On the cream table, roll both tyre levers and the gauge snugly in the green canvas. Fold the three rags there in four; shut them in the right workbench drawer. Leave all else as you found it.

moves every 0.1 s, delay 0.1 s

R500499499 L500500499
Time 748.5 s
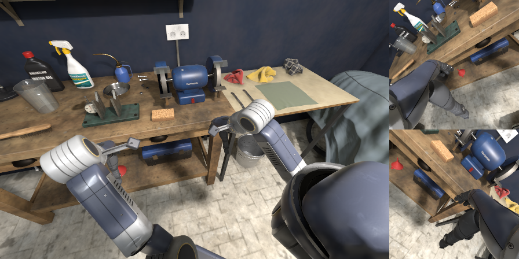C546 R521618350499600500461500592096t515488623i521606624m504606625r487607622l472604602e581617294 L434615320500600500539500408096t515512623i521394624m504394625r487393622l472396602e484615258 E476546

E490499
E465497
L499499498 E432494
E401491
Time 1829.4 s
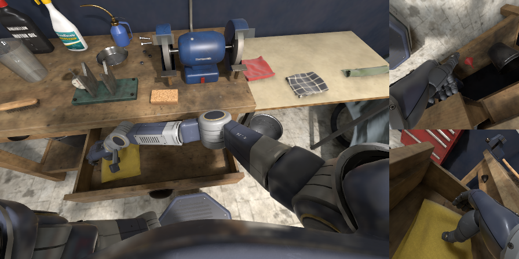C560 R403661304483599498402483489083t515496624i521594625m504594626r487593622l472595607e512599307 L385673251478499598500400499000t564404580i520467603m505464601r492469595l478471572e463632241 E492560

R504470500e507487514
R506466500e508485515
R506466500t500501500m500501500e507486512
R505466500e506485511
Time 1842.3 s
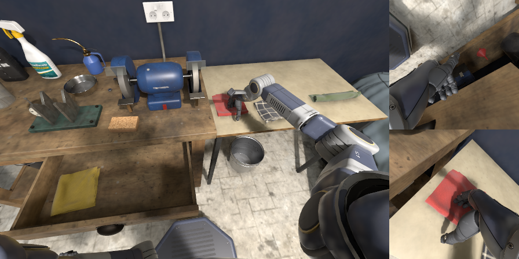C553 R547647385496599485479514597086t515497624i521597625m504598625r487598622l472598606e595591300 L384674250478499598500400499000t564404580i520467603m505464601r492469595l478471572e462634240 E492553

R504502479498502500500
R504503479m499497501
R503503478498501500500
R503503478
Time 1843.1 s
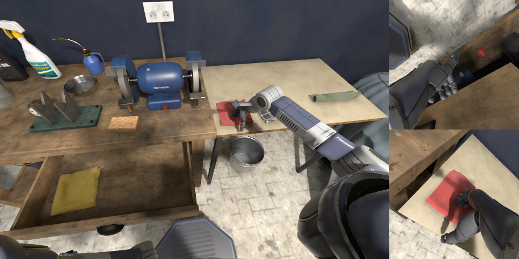C553 R550647369495599485483514598086t515497624i521597625m503598625r487598622l472598606e603596287 L384674250478499598500400499000t564404580i520467603m505464601r492469595l478471572e462634240 E492553

Rm501497501
R500503496
hold
hold
R501503494499500500500
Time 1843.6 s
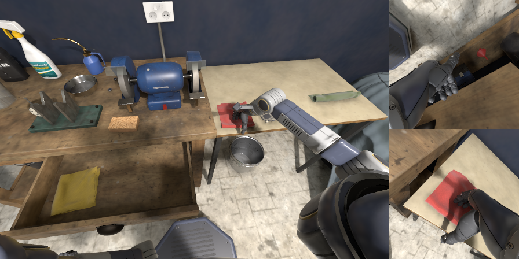C553 R550647367495599485483514598085t515497624i521597625m504597625r487598622l472598606e604597286 L384674250478499598500400499000t564404580i520467603m505464601r492469595l478471572e462634240 E492553

R502504489502500500500
R502504485504500500500
R502504483504500501500
R502504484504500501500
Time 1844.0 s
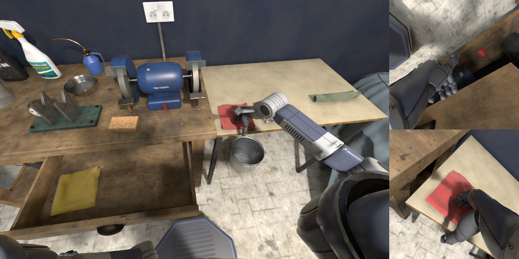C553 R551647362495600492483507598085t515497624i521597625m504597626r487598622l472598606e605600278 L384674250478499598500400499000t564404580i520467603m505464601r492469595l478471572e462634240 E492553

R502503485505500501500
R502503485505499501500
R503503484505499501500m499497500
R503503484505500500500
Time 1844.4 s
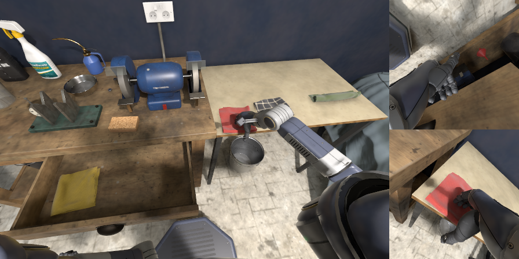C553 R551648357494600500482499598085t515497624i521597625m504597626r487598622l472598606e606605267 L384674250478499598500400499000t564404580i520467603m505464601r492469595l478471572e462634240 E492553

R502503485505500500500
R502503485505500501500
R502503485505499501500m500499500
R501502489504499500500
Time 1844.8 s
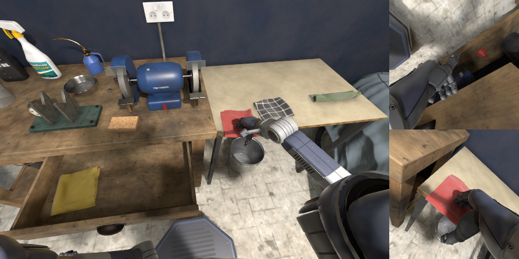C553 R553649351493599509482489598085t515497624i521597625m504596626r487598622l472598606e605608256 L384674250478499598500400499000t564404580i520467603m505464601r492469595l478471572e462634240 E492553

R500501494502500500500
R500500498
Rm501500499
hold
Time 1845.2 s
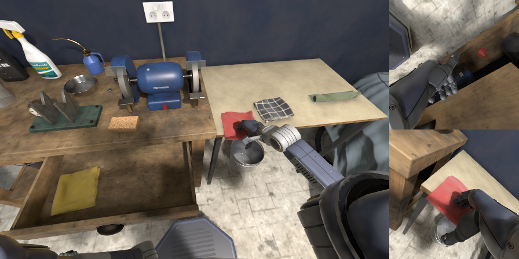C553 R553649350493599511482487598085t515497624i521597625m504596626r487598622l472598606e604609253 L384674250478499598500400499000t564404580i520467603m505464601r492469595l478471572e462634240 E492553

hold
R500497499504501500500t500505500i500495500m500494500r500497499l501498501
R500496499508501501500l501495502
R499496499510501501500t500505500i500495500m500494501r500496500l500494503
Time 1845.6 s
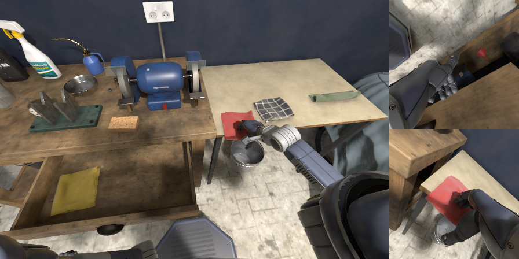C553 R553649350493599515483484597080t515499624i521594625m504594625r487596622l472597606e603611250 L384674250478499598500400499000t564404580i520467603m505464601r492469595l478471572e462634240 E492553

R499496499511501501500t500501500i500499500m500499500r500493500l500497501
R501501500513502501500t500507500i500496500m500498500r500491500l500494502e491507476
R503506501515503501500t500502500i500498500m500499500r500497500l500499500e498498478
R502507500515502501500t500506500i500496500m500498500l500498501e507489487
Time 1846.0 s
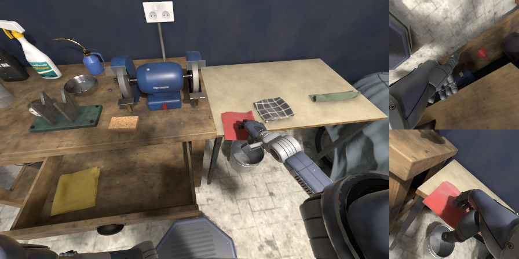C553 R553649351492594533486466593070t515505624i521590625m504590625r487588621l472590609e600613240 L384674250478499597500400499000t564404580i520467603m505464601r492469595l478471572e462634240 E492553

R502506500513502501500t500499500i501500500m499500500l500502500e512486495
R501506500511501501500i500501500e511488500
R501506501511501501500i500501500e507491501
R501506501511501501500e504495501
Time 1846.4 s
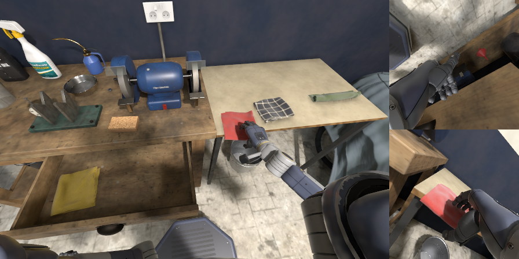C553 R554652352492585552488447584069t515505624i521589625m503589625r487590622l473590609e604608239 L384674250478499598500400499000t564404580i520467603m505464601r492469595l478471572e462634240 E492553

R500505500510501501500m501500500e502498502
R500503501512501501500e500501502
R499502502514500502500e497503501
R498502502515500503500e499503506
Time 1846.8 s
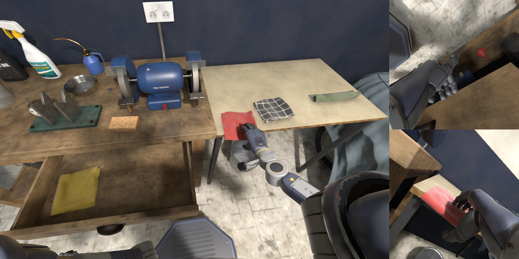C553 R554654353492576564490435576070t515505624i521589625m504589625r487590622l473590609e604608240 L384674250478499598500400499000t564404580i520467603m505464601r492469595l478471572e462634240 E492553

R498501502515500503500e504499516
R498501502516499502500e505497523
R499502503516499502500e503499526
R499501502511500502500
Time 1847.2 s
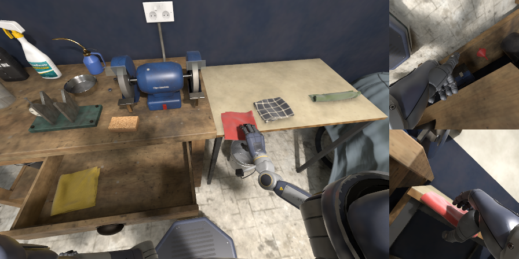C553 R554654355489557581492418556070t515505624i521589625m504589625r487590622l473590609e606607248 L384674250478499598500400499000t564404580i520467603m505464601r492469595l478471572e462634240 E492553

R499500500505500501500
hold
hold
hold
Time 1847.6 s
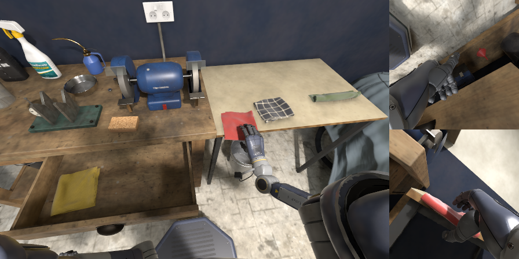C553 R554654355488553584493415553070t515505624i521589625m504589625r487590622l473590609e605608250 L384674250478499598500400499000t564404580i520467603m505464601r492469595l478471572e462634240 E492553

hold
hold
R499499500
R498499500
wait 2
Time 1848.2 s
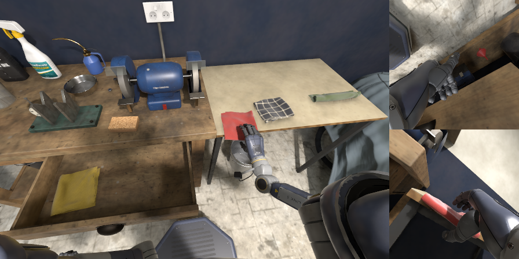C553 R553654355488553584493415553070t515505624i521589625m504589625r487590622l473590609e605608250 L384674250478499598500400499000t564404580i520467603m505464601r492469595l478471572e462634240 E492553

Rt500501500i500499500m500499500r500499500l499500500
R500500502t500505500i500494500m500495500r500495500l500496500
R500499506l500496500
R499498508t500505500i500495500m500495500r500495500l500498500
R498497508t500504500i500495500m500495500r500495500l499502499
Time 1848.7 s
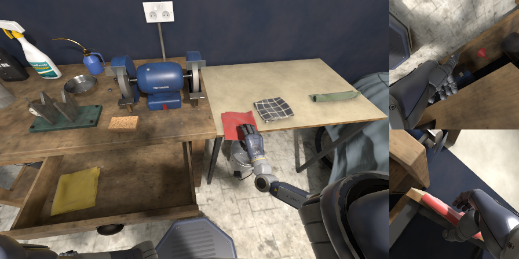C553 R553654357488553584493415553061t515509624i521584625m504585625r487585622l473583611e605609251 L384674250478499598500400499000t564404580i520467603m505464601r492469595l478471572e462634240 E492553

R499495505t500504500i500495500m500495500r500495500l499503498
R500494502t499504500i500495500m500495500r500495500l499507498
R500494499t499504500i500495500m500495500r500495500l499508498
R500494498t500504500i500495500m500495500r500495500
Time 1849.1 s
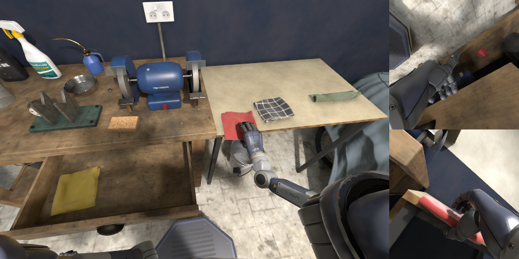C553 R553652359488553584493415553050t515513624i521578625m504579625r487580622l473584611e605608252 L384674250478499598500400499000t564404580i520467603m505464601r492469595l478471572e462634240 E492553

R500494497t500504500i500495500m500495500r500495500
R500494497t500504500i500495500m500495500r500495500
R500495497t500504500i500495500m500496500r500495500
R500496497t500504500i500495500m500496500r500495500
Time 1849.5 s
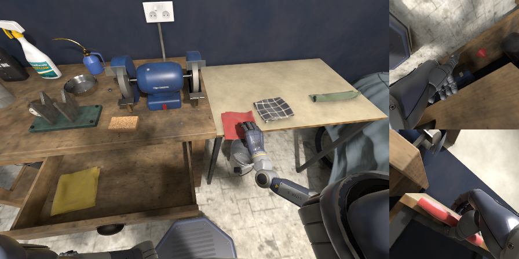C553 R553650358489553584493415553040t515518624i521572625m504573625r487573622l472590609e606607251 L384674250478499598500400499000t564404580i520467603m505464601r492469595l478471572e462634240 E492553

R500496497t500504500i500495500m499496500r500495500
R500496497t500504500i500495500m499496500r500495500
R500497497t500504500i500495500m500496500r500495500e503496501
R500498496t500504500i500495500m500495500r500495500e504494504
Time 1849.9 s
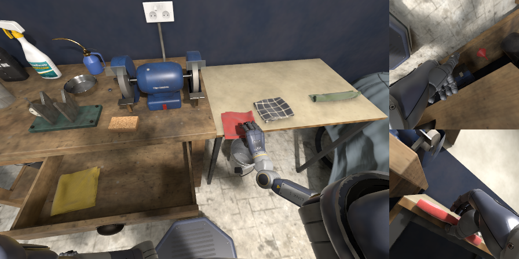C553 R553648357488553584493415553030t515522625i521566625m504568625r487567622l472590609e607606250 L384674250478499598500400499000t564404580i520467603m505464601r492469595l478471572e462634240 E492553

R500498496t500504500i500495500m500495500r500495500e504494506
R500499497t500505500i500495500m500495500r500495500e504495506
R500501498t500505500i500495500m500495500r500495500e502497504
R500502498t500505500i500495500m500495500r500495500
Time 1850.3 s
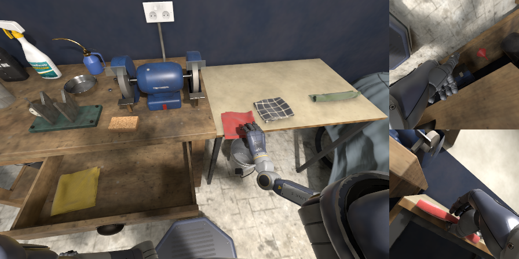C553 R553648356488553584493415553018t515527625i521560625m504562625r487561622l472590609e608604252 L384674250478499598500400499000t564404580i520467603m505464601r492469595l478471572e462634240 E492553

R500502497t500504500i500495500m500495500r500495500
R500502497t500504500i500495500m500495500r500494500
R500502498t500505500i500494500m500495500r500494500
R500502498t500505500i500494500m500495500r500494500
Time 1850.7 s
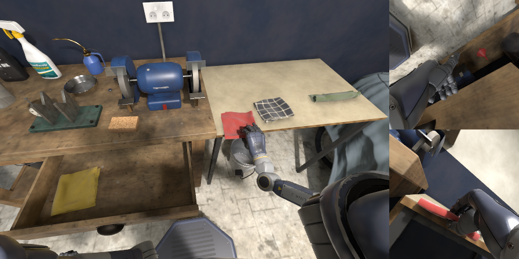C553 R553650355489553584493415553006t515533625i521553626m504555625r487554622l472590609e608604252 L384674250478499598500400499000t564404580i520467603m505464601r492469595l478471572e462634240 E492553

R500502498t500505500i500494499m500495500r500494500
R500501498t500506499i500495498m500495500r500495500
Rt500508499i500497499m500494500
Rt500508498i499495498m500498499
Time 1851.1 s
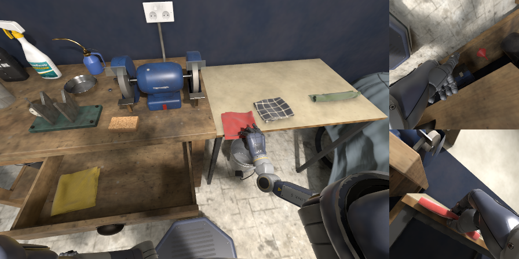C553 R554650355489553584493415553002t515534625i521551626m504551626r487548622l472590609e608604252 L384674250478499598500400499000t564404580i520467603m505464601r492469595l478471572e462634240 E492553

Rt501516494i499490496m501496497r500499499
Rt502524491i498485494m501494496l501499500
Rt502526490i498484494
hold
Rl500499500
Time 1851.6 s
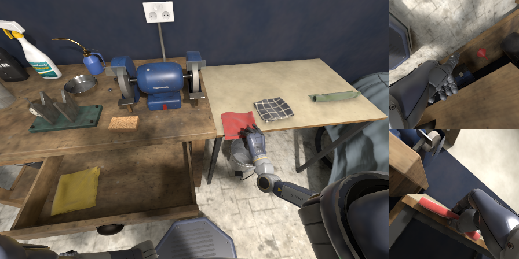C553 R554650355488553584493415553000t515535625i520550625m504550625r487548622l473589609e608604252 L384674250478499598500400499000t564404580i520467603m505464601r492469595l478471572e462634240 E492553

Rm501493497l500498501
hold
hold
R501493502497499500500l500501500
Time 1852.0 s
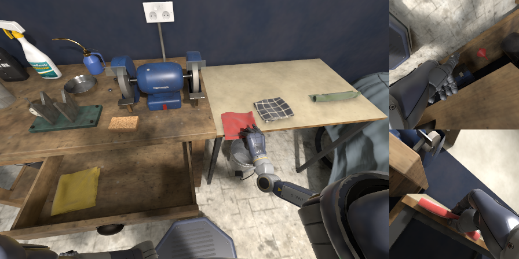C553 R553650355488554584493416553000t515535625i520550625m505550626r487548622l472588610e608604252 L384674250478499598500400499000t564404580i520467603m505464601r492469595l478471572e462634240 E492553

R502485504493497500500
R502480504492496500500
R501479504492496500500
R501479504493496500500
